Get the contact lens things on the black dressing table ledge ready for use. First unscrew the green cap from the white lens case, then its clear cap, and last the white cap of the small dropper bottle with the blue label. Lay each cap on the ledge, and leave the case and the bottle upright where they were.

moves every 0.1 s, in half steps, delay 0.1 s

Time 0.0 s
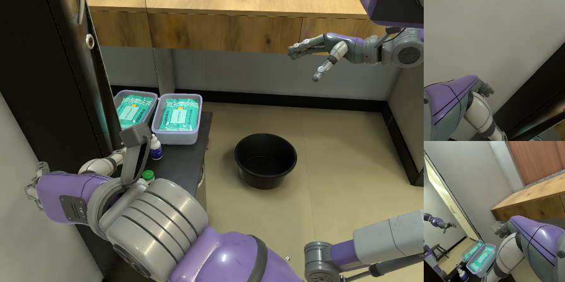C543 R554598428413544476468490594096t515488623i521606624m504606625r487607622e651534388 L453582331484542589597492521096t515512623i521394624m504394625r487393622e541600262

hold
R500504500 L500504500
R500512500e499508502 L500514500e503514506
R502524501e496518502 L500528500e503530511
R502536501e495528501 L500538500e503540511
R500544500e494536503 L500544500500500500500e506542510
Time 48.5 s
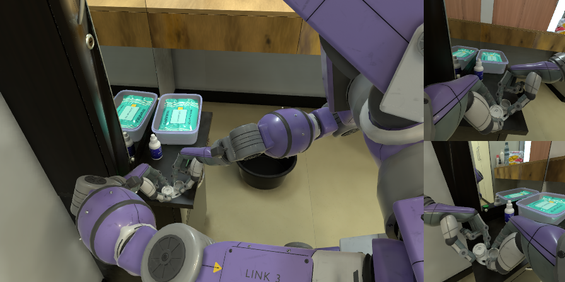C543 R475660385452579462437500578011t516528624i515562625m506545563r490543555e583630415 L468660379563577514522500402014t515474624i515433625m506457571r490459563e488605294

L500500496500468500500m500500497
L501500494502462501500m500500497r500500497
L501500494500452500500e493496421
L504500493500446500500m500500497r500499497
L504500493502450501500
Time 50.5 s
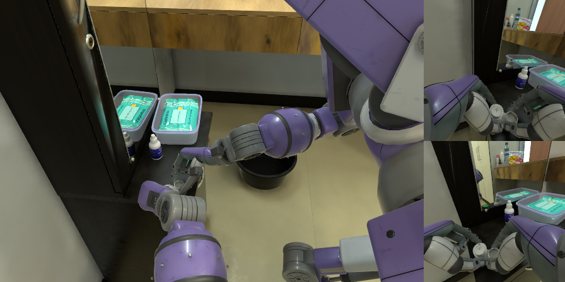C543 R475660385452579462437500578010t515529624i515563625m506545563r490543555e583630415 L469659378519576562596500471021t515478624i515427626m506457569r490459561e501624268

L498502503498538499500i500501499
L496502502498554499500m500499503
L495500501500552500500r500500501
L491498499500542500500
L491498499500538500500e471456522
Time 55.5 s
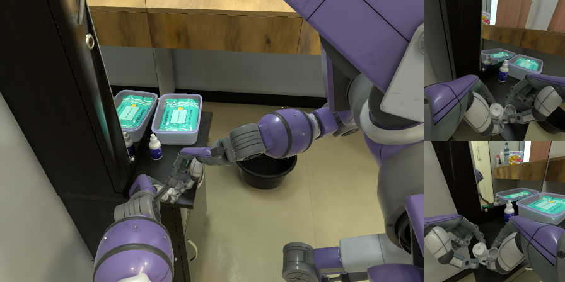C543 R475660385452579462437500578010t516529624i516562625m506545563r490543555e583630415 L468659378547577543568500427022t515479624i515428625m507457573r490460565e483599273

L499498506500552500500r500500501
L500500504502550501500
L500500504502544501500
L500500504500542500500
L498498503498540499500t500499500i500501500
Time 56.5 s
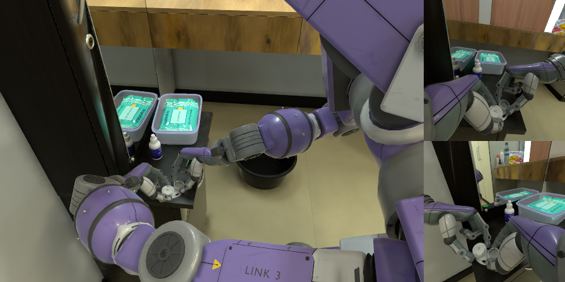C543 R475660385452579462437500578010t516528624i516562625m506545563r490543555e583630415 L468658379564577510515500401016t515475624i515432625m507457574r490460565e489601302

L498500499500496500500t501490498i501510498m500500497r500500497
L498502499500484500500i501511498m500500497r500500497
L499502497500468500500t500490498m500500497e482514413
L500500493500458500500t500489498i501512497m500500497r500500497
L502500492500454500500m500500497r500499497
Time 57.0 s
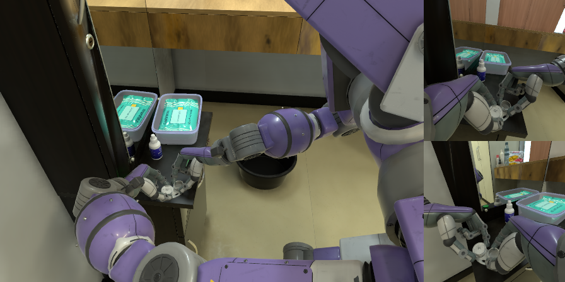C543 R475660385452579462437500578011t516529624i516563625m506545563r490543555e583630415 L468659379561577520531500405014t515473624i515433625m507457568r490459561e486603286

L502500492500452500500m500500497
L501500494500450500500t501489497i502512497m500500497r500499497
Rt500513497 L503498495500452500500e473438463
L503498495503466499500m500499498r500499498e472428488
L506500494501478498500e488466493
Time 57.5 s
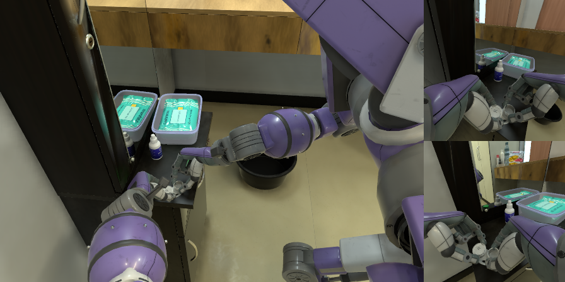C543 R475660385452579462437500578010t516529624i516563625m506545563r490543555e583630415 L468658379546577543568500427013t515473624i515433625m507457564r490458556e481593273

L506500497501482498500e506514482
L504500498501480498500
L503500499500480500500
L500500500500480500500
L501500498500480500500e532560484
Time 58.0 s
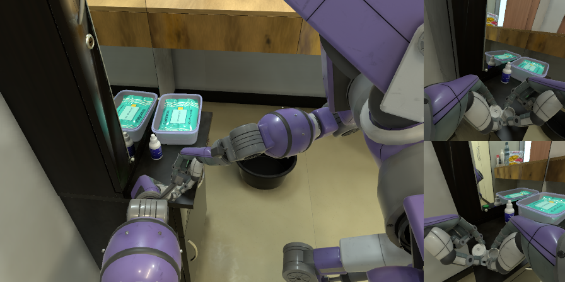C543 R475660385452579462437500578010t514529624i516562625m506545563r490543555e583630415 L469658379537576553582500442014t515473624i516433625m507456563r490457556e485603268

L504500498500468500500
L505500499500448500500
L504500498500446500500
L501498498500470500500
hold
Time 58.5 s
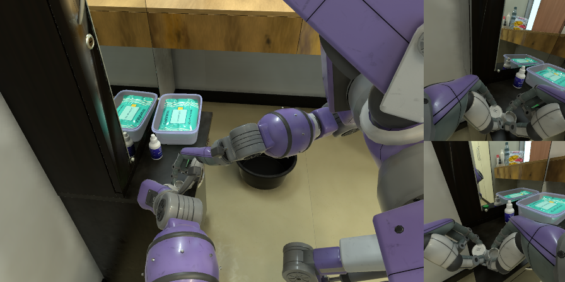C543 R475660385452579462437500578010t514529624i516562625m506545563r490543555e583630415 L469658378518576562596499473014t515473624i516433625m507456563r490457556e498621267

hold
hold
Rt503513496i501490497 L500494500
L500488500t500491498i501510498m500499499r500499500
L499484497502502501500i501509498
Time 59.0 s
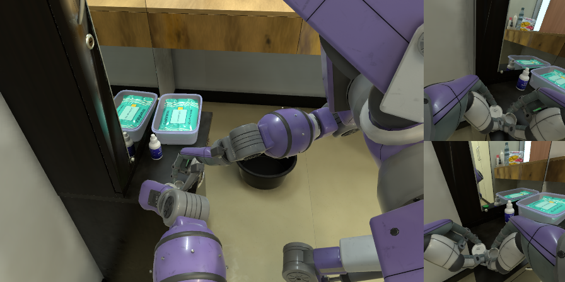C543 R475660385452579462437500578010t515529624i516563625m506545563r490543555e583630415 L469658378517577562597500474014t516473624i515433625m507456563r490457556e498621268

L499484497502506501500t500492498
L498484496500514500500i501508498
L497484494500518500500
L499488495500512500500t501493499
L501496498
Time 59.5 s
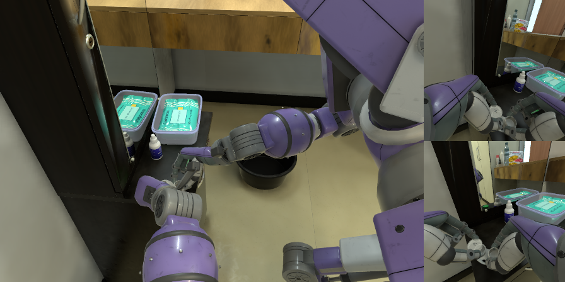C543 R475660385452579462437500578010t516529624i516563625m506545563r490543555e583630415 L468653377522576561594500465015t515473624i515433625m507455562r490457556e494616265

hold
Li501507498
Rt501511497
R492494505t501510497i501491497e491492511 L503500499
R484490511e483490518 L507500500500502500500
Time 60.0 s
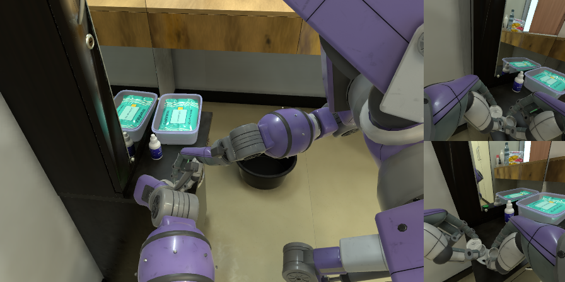C543 R475660385452579462437500578010t516529624i516563625m506545563r490543555e582630416 L469653377523576560593500464015t515474624i516433625m507455562r490457556e494616265

R474492517500498500500t500509498i501492498e476494516 L508500498
R465496519500496500500 L508498498500502500500
R459498518500494500500t500508498i501493498 L507498500500502500500
R459500515500492500500t501508498 L507500500500504500500
R458500512500492500500 L506506501
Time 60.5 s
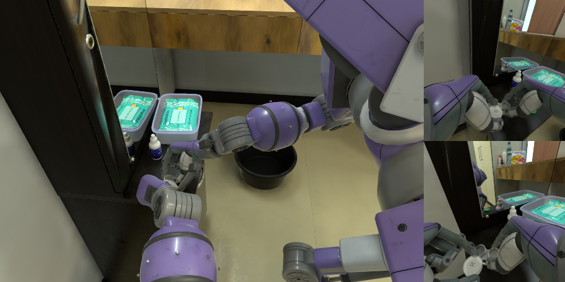C543 R466658389453579460435500576010t515529624i515563625m506545563r490543555e574628420 L471653377524576560593500463015t515474624i516433625m507455562r490457556e494616264

R457500510500490500500 L506512506500504500500
R464502506500490500500 L507518509500504500500
R468504507500492500500 L506524510500504500500
R481506505 L504524509
R492508502500498500500 L502520508500502500500
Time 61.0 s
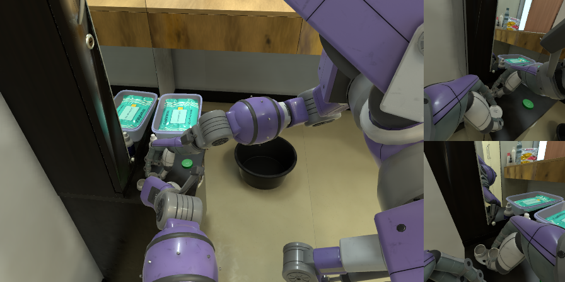C543 R456659391457579456429500570010t515529624i515563625m506545563r490543555e566627422 L473657378526576559591500459015t515474624i516433625m507455562r490457556e495618266

R496506500 L502516504
L500512500
L500508500
hold
hold
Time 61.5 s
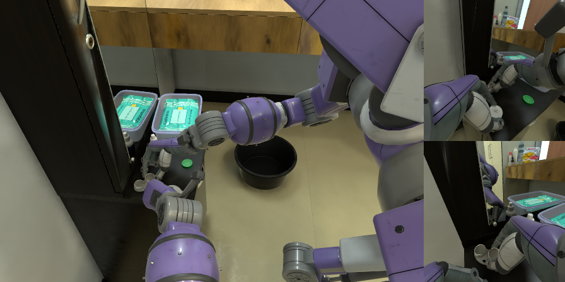C543 R456660392457579456428500570010t515529624i515563625m506545563r490543555e565627421 L473660379527576559591500459015t516474624i516433625m507455562r490457556e496619267

Rt500504499i500496499 L500502500t499496499i500503499
Rt500500499i500499500 L500500500500502500500t499500500i500501500
R500500500500502500500t500499500i500501500 Lt500501500i500499500
Rt500498500i500502500 L500500500t500502500i500499500
Rt500498500i500502500 Lt500503500i500498500
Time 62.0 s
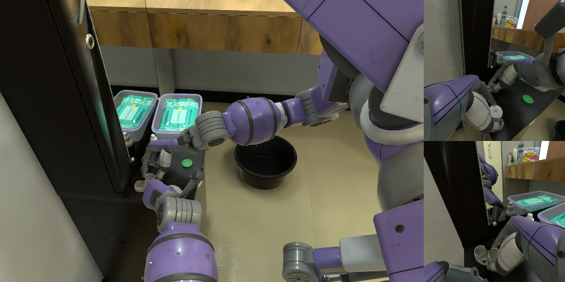C543 R456660392457579456429500570013t515527624i515564625m506545563r490543555e565628421 L473660379527576559591500458017t516475624i515431625m507455562r490457556e496618267

R500500500500502500500t500497500i500503500 L500500500500502500500t500503500i500497500
R500494500t500496500i500505500m500498503r500498504 L499494497t500503500
R501486498m500500506r500497506 L498486496
R500480500m500500506r500498507 L499478495t499502500m500501504r500502504
R503476502t500498500i500503500m500500506r500499506e496486514 L500474493500498500500t499503500i500498500m500502507r500503506
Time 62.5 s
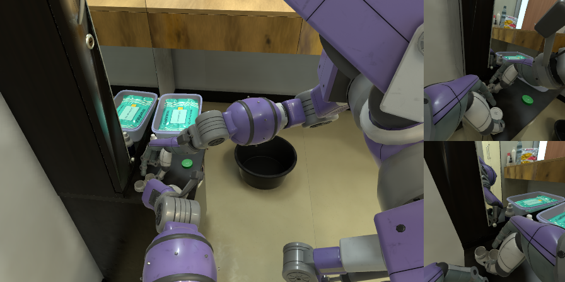C543 R456658391456579457429500571019t515523624i515570625m506544567r490541560e565627421 L473658379528576558590500457022t516478624i515428625m507455562r490457556e495617265

R514462511499500502500t500492500i500508500m500499505r500500505 L499468495505484499500t499508500i500492500m499501508r500503507
R530450520496500502500t500487500i500513500 L495462497513470498500t500511500i500488500m499501507r500501506
R550446534496500502500i500511500m500500503 L488452505517458499500t500510500m500500505r500500504e537542508
R567446544496500502500 L481446512522450499500m500500503e542546527
R575452549495500504500 L478446517523448497500r500500501e545548545
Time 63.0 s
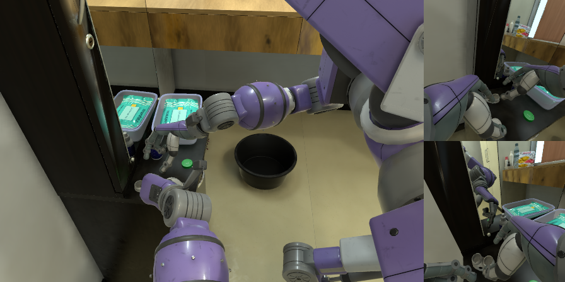C543 R464646397454577456430500571037t515511624i515583625m506543574r490541566e575616432 L470647379512570571598502481038t515490624i515417625m506457573r490460565e502625267

R575456549495500504500 L474450520523450497500r500500501e542540559
R565464543496500502500 L476456521517460499500e528524558
R553472536 L479466520512472500500e515512549
R529484522 L488482512504486500500
R509496508 L497494505502494501500
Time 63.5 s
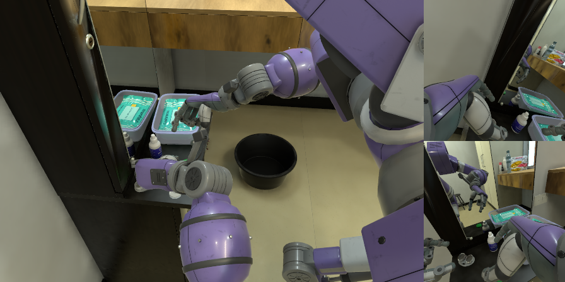C543 R482635408453575453430500571039t515510624i515584625m506544574r490541566e594599437 L463635384486557581599500517040t516491624i515416625m506456574r490460566e509631279

hold
L500502500500500500500
R500500500
hold
Lt499502501i501497501m500500505
Lt499508501i503489501m499495523
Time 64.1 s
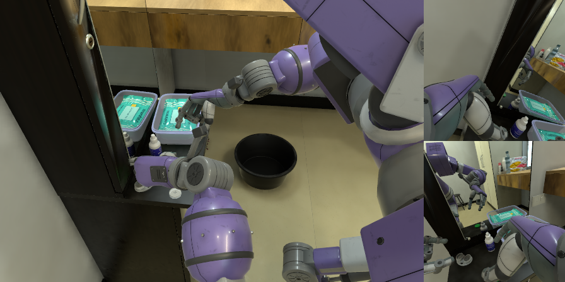C543 R482635409453575453430500571039t515510624i515584625m506544574r490541566e594599437 L463635384485557581598500518041t515492625i515415625m506457575r490460566e509631279

Lt500515500i505486501m499472544
Lt500517498i506483498m500448544
Lt500513498i506489498m501445527
Lt500507498m501465507
Lm501483500
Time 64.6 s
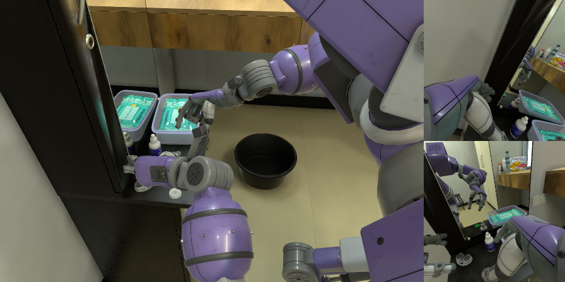C543 R482635409453575453430500571039t515510624i515584625m506544574r490541566e594599437 L463635384485557581598500518096t515511623i523396625m506400626r490460566e509631279

hold
hold
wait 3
Rt500497501i501504501m500500504
Rt500491501i503511501m499503522
Rt500484500i506516500m498525542
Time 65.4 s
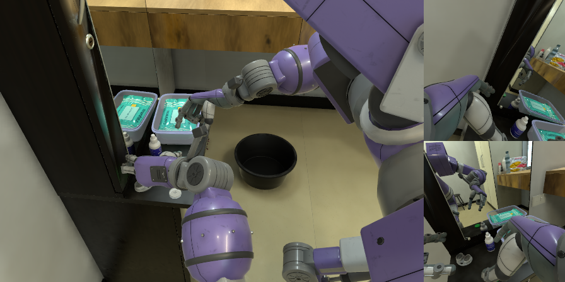C543 R482635409453575453430500571045t515506625i516589626m506543581r490541566e594599437 L463635384485557581598500518096t515512623i524394624m506394625r490460566e509631279

Rt500482499i506514499m499549544
Ri506511498m500558528
Rm502537508
Rm502519500
Rt500499500
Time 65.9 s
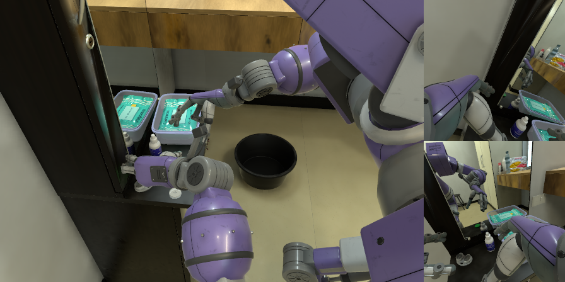C543 R482635409453575453430500571096t515489623i524605624m506603625r490541566e594599437 L463635384485557581598500518096t515512623i524394624m506394625r490460566e509631279

hold
hold
hold
R502500501t500502501i500495501m500497500 L499508513500496500500t500492502i500503501m500503500
R503500502t500508501i500489501m500491500 L500518528500494500500t500486502i500508501m500508500
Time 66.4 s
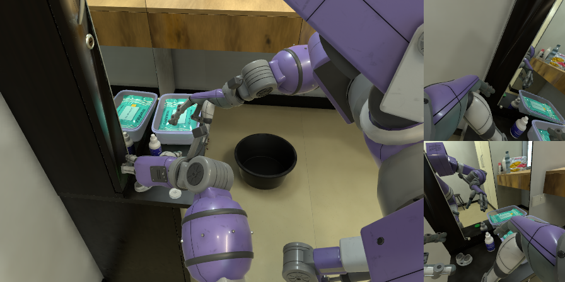C543 R482635409453575453430500571096t515488623i524604625m507605625r490541566e594599437 L462636385484557580598500519096t515511623i524395624m506394625r490460566e509631281

R502500504t500511501i500486501m500488500 L500522532500492500500t500484501i500511501m500512500
R502500504t500512501i500488500m500488500 L498522531500492500500t500488500i500512500m500512500
R504500505t500512500i500489500m500488500 L500522532500492500500t500491500i500511500m500512500e507498535
R504500505t500512500i500489500m500488500 L500520532500492500500t500489500i500511500m500512500e497490533
R504500505t500511500i500489500m500488500 L500520532500492500500t500493500i500511500m500512500e489486531
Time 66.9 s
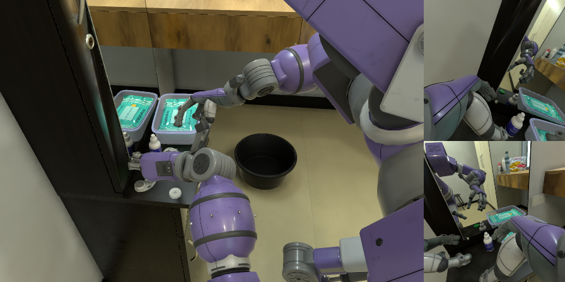C543 R483635410453575453430500571064t515506624i524584626m507587625r490541566e596599437 L462642394478557579596500527063t515491625i524413626m506413625r490460566e512631291

R504500505t500512500i500489500m500488500 L500522532500492500500t500495500i500511500m500512500e486482531
R504500505t500511500i500493500m500488500 L499520530500492500500t500497500i500505500m500505500e486480531
R504500505t500510500i500494500m500495500 L499520530500492500500i500505500m500504500e490480533
R504500505t500503500m500496500 L498522531500492500500t500497500m500502500e490478536
R504500505t500503500m500498500 L498522531500492500500t500497500e491476539
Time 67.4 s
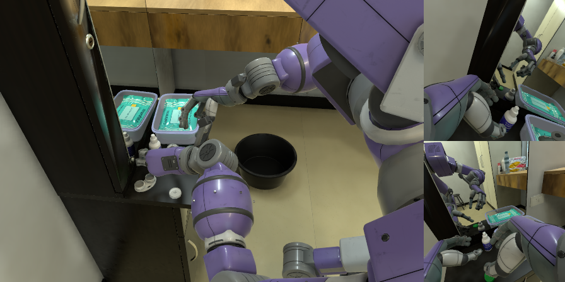C543 R484635411453575453430500571037t515521625i524572626m507573625r490541566e597598436 L461648403472557577594500534046t515485625i524424626m506424625r490460566e509626300

R504500505t500502499i500497499 L501522531498494499500t500496499i500503499m500502499r500500499e495476539
R504500505t501507499i499495499m500496499r500500498 L499520530498494499500t500498500i500500499m500501500r500501500e497476540
R504500505t500501500i499500500m500499500r500499500 L495518525500496500500i500499500m500499500r500501500e496478535
R504502505i500502500 L489516519m500499500r500500501e496484523
Rm500502501r500500501 L486512515e499488521
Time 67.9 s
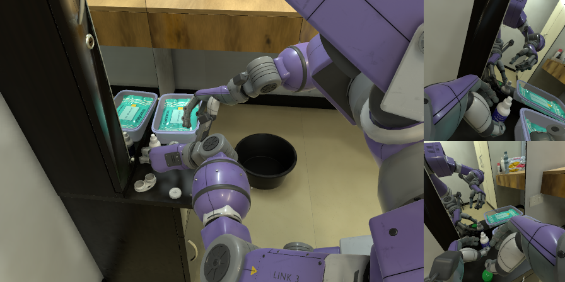C543 R485635413453575453430500571031t515524624i523570625m507570625r490540565e599598436 L460653410469557576592500538042t515482625i524425625m506424625r490460566e507620310

R502500501 L489512514
R502498501 L492510514
L492510509t500497500i500503500m500502501
R500500500 L494506506t500494500i500505500m500504501
L499502502500498500500i500505500m500505500
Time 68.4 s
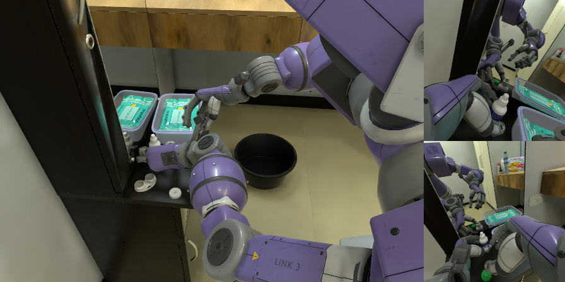C543 R486635413453575453430500571033t515523624i524571625m507571626r490540566e599597436 L457656413469557576592500538036t515478625i524428625m506427626r490460567e509618314

Lt500495500i500505500m500506500
L500500500500498500500t500495500i500505500m500506500
Lt500495500i500505500m500505500
Lt500500499i500503500m500501500
Lt500495499m500502499r500500499
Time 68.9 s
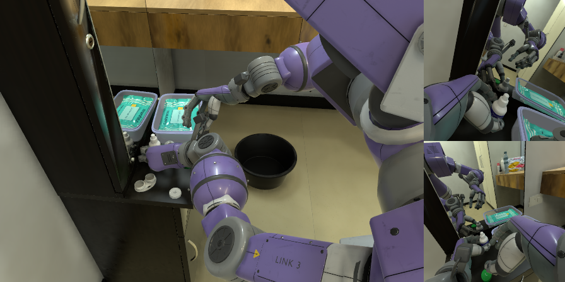C543 R486635413453575453430500571033t515523624i524571625m507571626r490540566e599597436 L457656413468557575592500539028t515475625i524432626m506432626r490460567e509618314

Lt500490498i499503499m500504498r500500497
Lt501486497i499505499m500506498
Li499505498r500500497
L501498498i499507498m500507498r500500497
L506492494500502500500r500500497
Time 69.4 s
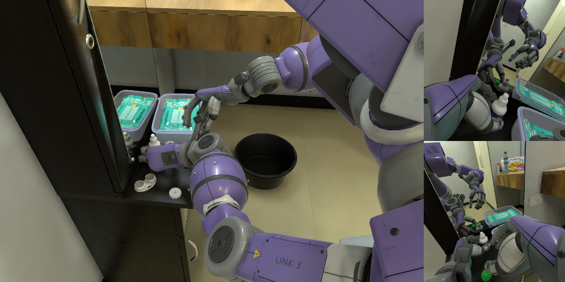C543 R486635413453575453430500571033t515523624i524571625m507571626r490540566e599597436 L458656413468557575592500539026t515474624i524433625m507432626r490460563e509618314

L511488486500508500500r500500497
L517490471500516500500
L527494458500524500500r500499497e468516421
L533498452500528500500e467512411
L534500450500530500500e471508411
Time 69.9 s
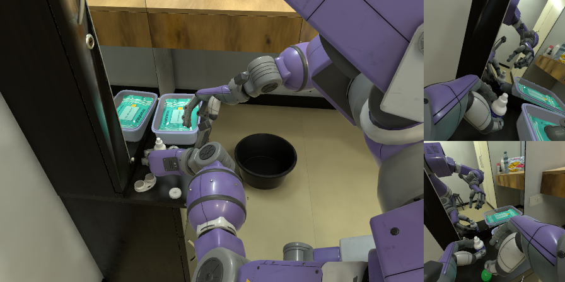C543 R486635413453575453430500571033t515523624i524571625m507571626r490540566e599597436 L464653404481557580597500523026t515474624i524433625m507433625r490459558e503622298

L531502456500528500500r500499498e478502424
L525506461500524500500
L515510479500516500500
L508514491r500499499
hold
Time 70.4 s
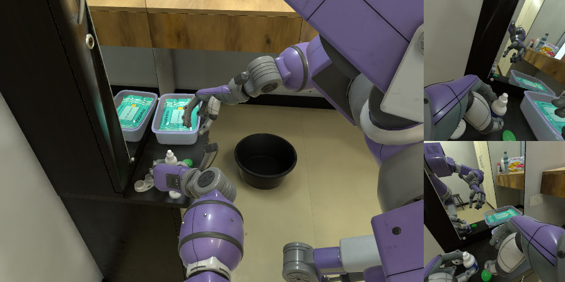C543 R486635413453575453430500571033t515523624i524571625m507571626r490540566e599597436 L470655396495557582600501506026t515474624i524433625m507433625r490458556e500622284

hold
hold
R493506489500506500500t500501500i500499501m500498500 Lt501483495i499508498m499508497r500500501
R484512476500510500500t500504499i500499500m500498499 Lt503469489i498515496m499515494
R476514470500512500500t501510498i500497499m500495498r500500498 Lt505456479i497522492m499522490
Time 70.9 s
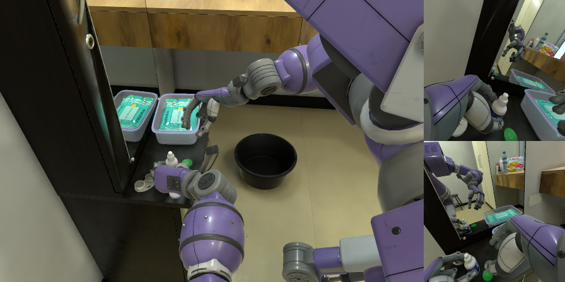C543 R484636410451575455433500574031t515524624i524570626m507570625r490540566e597601435 L470656396495557582600500506025t515473624i524433625m506433625r490457556e500623284

R475516464500514500500t500501500i500499500m500499500r500500501 Lt505456478i497523491
R476516465499514502500t500497501m500501501r500500501 Li497524491m499522490
R481512473499510502500 Lr500500499
R489506484
hold
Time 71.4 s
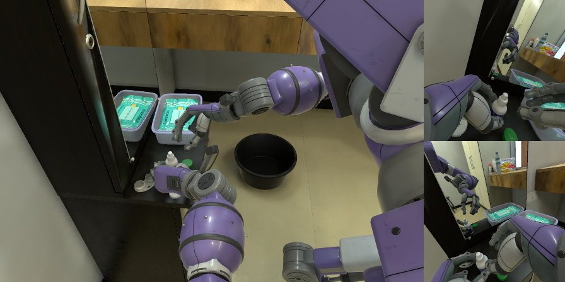C543 R478640403446574460440500580030t515524625i524570626m507569626r490540566e589614430 L470656396495558582600500506024t516472624i523433625m508434625r490457556e500623284

hold
L500500500500498500500
hold
hold
hold
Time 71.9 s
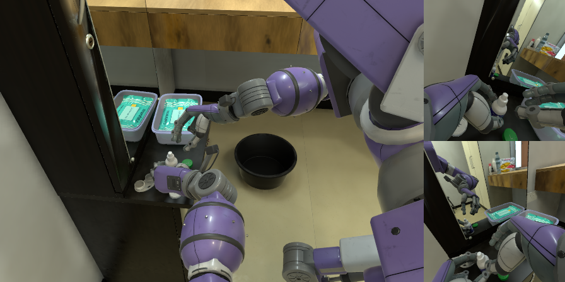C543 R478640403446574460440500580031t515524625i524570626m507569626r490540566e589614430 L470656396494558582600500507024t516472624i523433625m508434625r490457556e500623284

Re505528475
Re509554450
Re507560437
Re501560431
Re498556429
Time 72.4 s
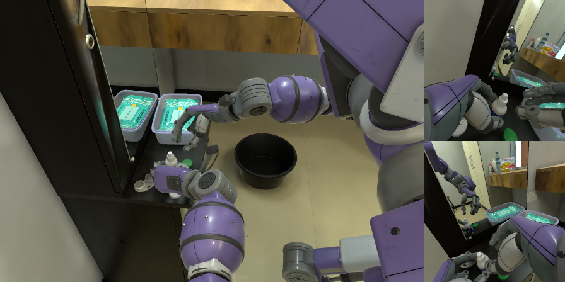C543 R478640403446574460440500580031t515524625i524570626m507569626r490540566e590626418 L470656396494558582600500507024t516472624i523433625m508434625r490457556e500623284

R500502500e493554426
Re488550423
Re482544420
Re478540420
Re475532425 Lt506457477i497523491m497523489
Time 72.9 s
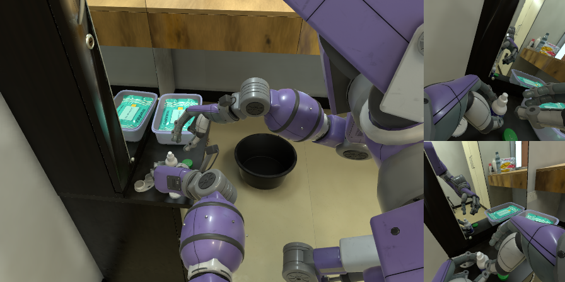C543 R478640403446574460440500580031t515524625i524570626m507569626r490540566e587639397 L470656396494558582600500507024t516472624i523433625m508434625r490457556e500623284

Re481520449
hold
hold
hold
R484510488t500501500i500499500m500499500 L500500500
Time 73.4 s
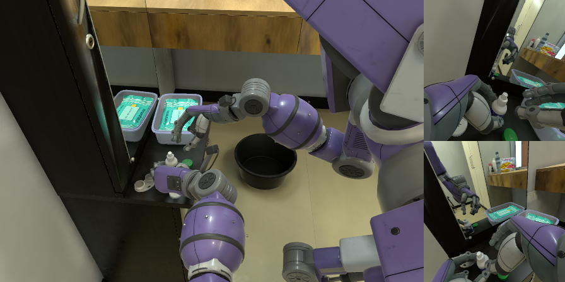C543 R478640403446574460440500580031t515524625i524570626m507569626r490540566e584641390 L470656396494558582600500507024t516472624i523433625m509434625r490457556e500623284

R469520477t500507499i500497499m500497499r500500499
R469522477t500503500i500497500m500498500
R478520482t500507499i500497500m500496499e488502497
R484518488t500499500i500499500m500499500e498498511
R491514492t500501500i500498500m500498500r500500501e502496513
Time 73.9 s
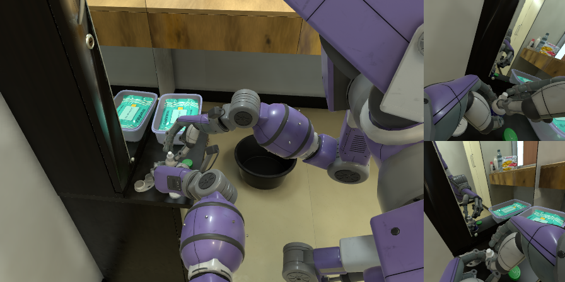C543 R471645398446574460440500580021t515530624i524566625m507566625r490540565e580643389 L470656396494558582600500507024t516472624i523433625m509434625r490457556e500623284

R495508497t500502500i500495500m500496500e502498508
Ri500496500e501498505
Rt500504500i500495500m500495500
R501500498500498500500t500499500i500495500m500501500
Rt500498500i500495500
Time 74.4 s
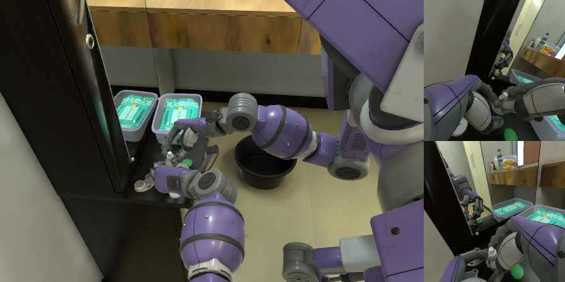C543 R471646398446574460440500580017t515531624i524560626m507563626r490540566e581642390 L470656396494558582600500507024t516472624i523433625m509434625r490457556e500623284

Rt500501500i500499500m500498500
R500502500t501509498i499497499m499494499r500500499
Rt501517495i498494497m499491497r500500497
Rt502521493i498491496m499489495
Rt502519494r500500497 Lt505456478i498522492m496524489
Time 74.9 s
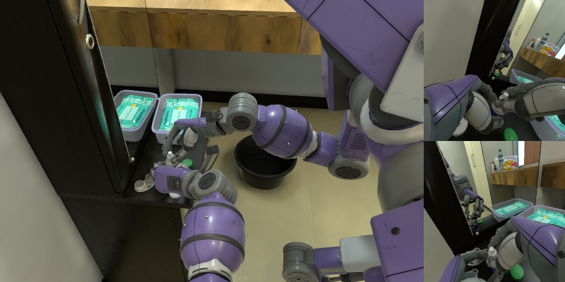C543 R471646398446574460440500580013t515533624i523559625m506563625r490541564e581642390 L470656396494558582600500507024t516472624i523434625m509434625r490457556e500623284

Rt503522492i498488496m499487495r500500497
Rt505535483i497481492m499481491
R501500498500498500500t506540478i496479490m499478489r500500497
Rt506540478i496478490r500500497 Li495520493
R498502499498496499500m499478488
